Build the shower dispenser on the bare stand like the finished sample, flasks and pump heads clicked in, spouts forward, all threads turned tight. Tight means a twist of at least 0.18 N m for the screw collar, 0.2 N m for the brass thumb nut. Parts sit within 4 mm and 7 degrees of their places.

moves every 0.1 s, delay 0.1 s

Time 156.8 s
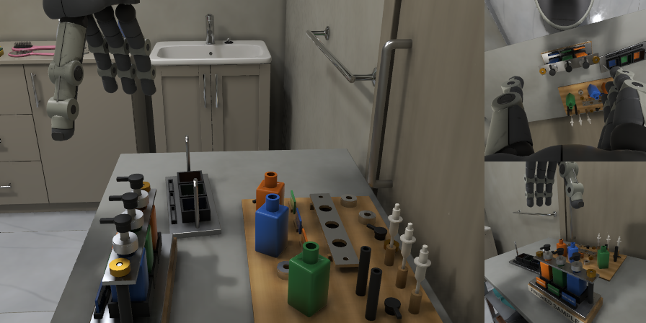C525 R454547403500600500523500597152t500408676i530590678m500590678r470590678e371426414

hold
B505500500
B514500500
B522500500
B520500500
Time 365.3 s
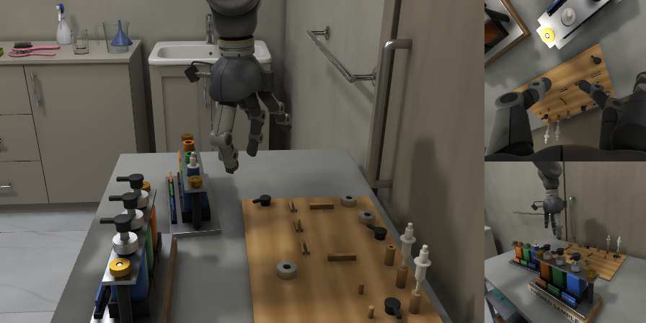C525 R502589449505600499543499590052t500461676i530624657m500536678r470625656e417464436

R525521454499459499500
R526534453499458499500e530522471
R525543456500460499500
R522546460500463498500
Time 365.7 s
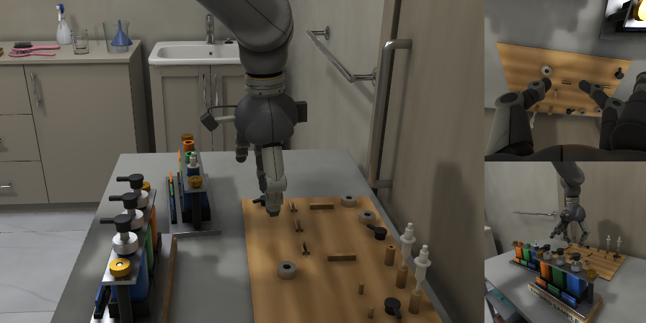C525 R513600429505600502480499598052t500461676i530624657m500536678r470625656e428471423

R516541470500473498500
R508532483500485499500
R503521494500493499500
R501510500
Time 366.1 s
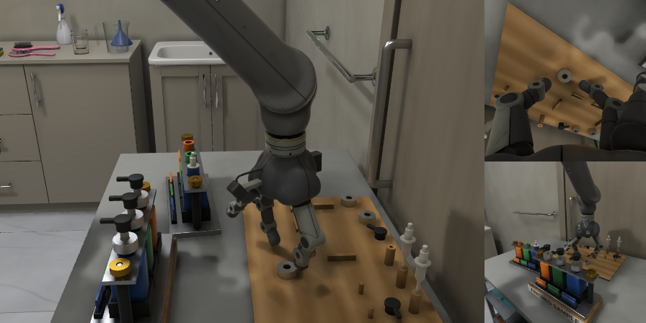C525 R519616417505600504448499585052t500461676i530624657m500536678r470625656e439483411

R500503500
R499501500
hold
R500500500
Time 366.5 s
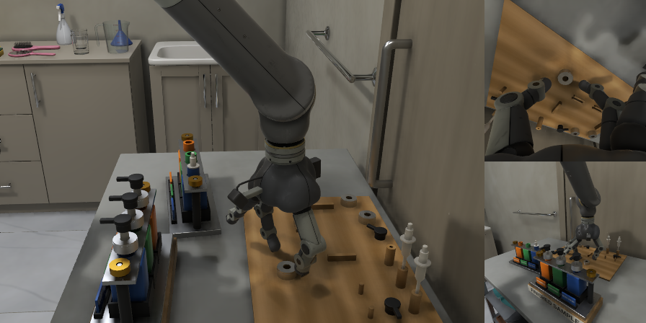C525 R519618418506600504447500585052t500461676i530624657m500536678r470625656e440484410

R500500500
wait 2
R500508500t500505500m500495500
R499515500
R500515501t500505500m500495500
R500510501t500505500m500495500
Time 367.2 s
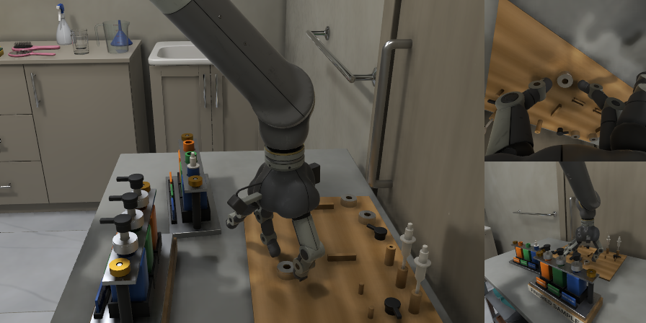C525 R519622418505600504447500585046t500464676i530624657m500533678r470625656e442486410

R499505500t500505500m500495500
Rt500505500m500495500
Rt500505500m500495500
R500501500500500500500t500505500m500495500
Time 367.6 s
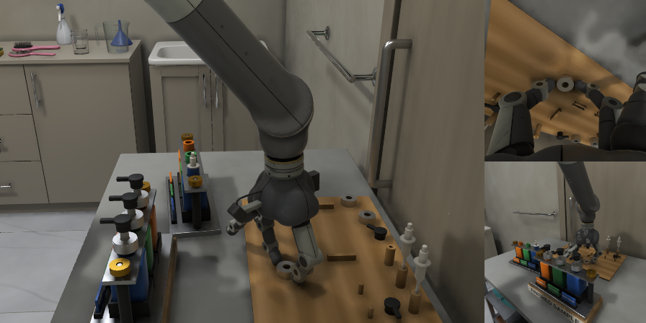C525 R519624418506600504447500585036t500468676i530624657m500528678r470625656e443488410

Rt500505500m500495500
R499500501t500505500m500495500
R499495501t500503499m500496499r500499501
R499486501t500509497i500495504m500487495r500494505
